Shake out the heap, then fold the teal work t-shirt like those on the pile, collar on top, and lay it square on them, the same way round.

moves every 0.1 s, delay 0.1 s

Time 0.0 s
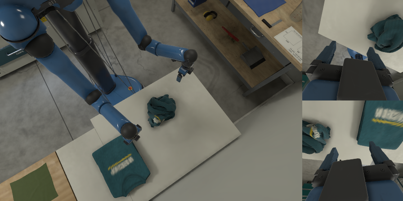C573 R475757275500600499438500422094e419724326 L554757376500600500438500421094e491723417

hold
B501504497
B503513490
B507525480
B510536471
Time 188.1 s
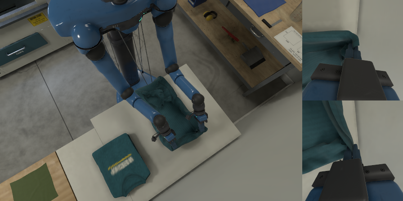C573 R541783257544566439539425447007e461766346 L587783283523566429521425437004e540766392

R508524485506499504500 L509524484507499502500
R508525486506498504500 L508525485507498502500
R507526487506499504500 L507526487506499502500
R507526488505500504500 L507527488506500502500
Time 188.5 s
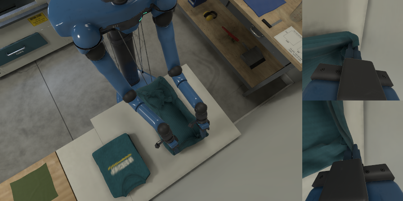C573 R544795250541574446545433441007e467759338 L591795276522574437524433430004e544759383

R505522492504500503500 L506522491505500502500
R503515495503500502500 L503515495504500501500
R501507498 L501507499
R500501500
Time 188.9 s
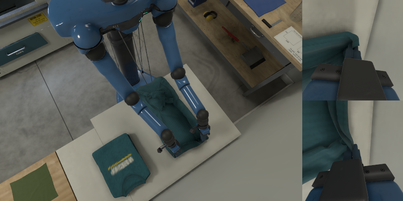C573 R547804246537579451547438437007e470753333 L593804272520579442526439425004e546753378

hold
hold
hold
hold
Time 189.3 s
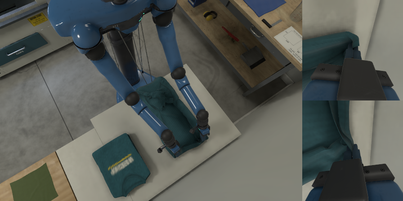C573 R546804246538578451547438437007e470753334 L593804273520579442526438426004e546753378

hold
hold
hold
R500499500500500501524 L500500500500500500526
R500500500
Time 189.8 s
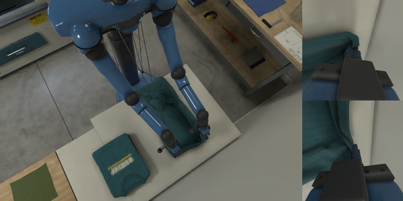C573 R546804246537579451547438437007e470753333 L593804272520579442526438426004e546753378

hold
hold
hold
hold
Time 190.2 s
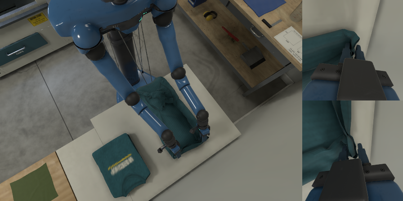C573 R547804246537579451548438437031e470753333 L594804272520579442526438426030e546753378

hold
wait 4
R501495498 L501495498
R503491495 L503491494
R507491489499500499500 L506491489499500500500
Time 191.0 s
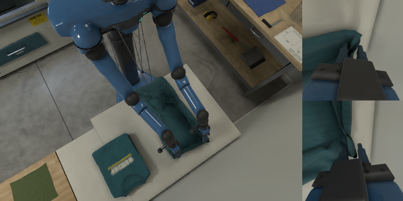C573 R547802245537579451548438437031e471752332 L594802272520579442526438426030e547752377

R510492484498500498500 L509493485498500499500
R511494481498500498500 L511494483497500499500
R511494482498500498500 L511494483496500499500
R507488486497500498500 L508489489497500499500
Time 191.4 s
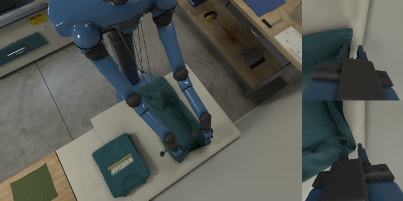C573 R551800238539577449546436439031e476741326 L598800265521576439525436428030e551743371

R502483492 L504483495498500499500
R499479497499500499500 L502479500
R497477501 L501478504
R496482502 L501482504
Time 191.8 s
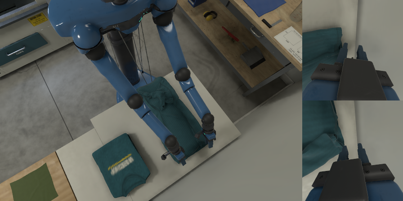C573 R552792235540574447545433441031e475742326 L600792263522575437524433429030e551743371

R498488502 L501488503
R499494501 L500494502
hold
hold
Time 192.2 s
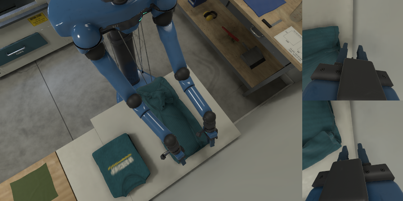C573 R551788236540574447545433441031e474743327 L600788264522575437524433429030e551744372

hold
hold
hold
L500499500
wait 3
R497498503502502499510 L498498505501502499510
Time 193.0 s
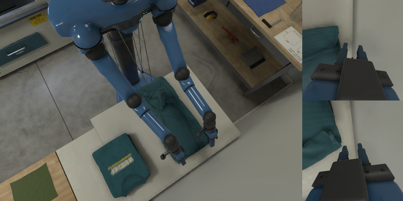C573 R551788236540574447545433441031e474743327 L600788264522575437524433429030e551744372

R492497507504506498500 L497497511503504497500
R487495511505510496500 L496495517505507495500
R485494513507512495500 L495494521506509494500
R484494514508513495500 L495494522507510494500
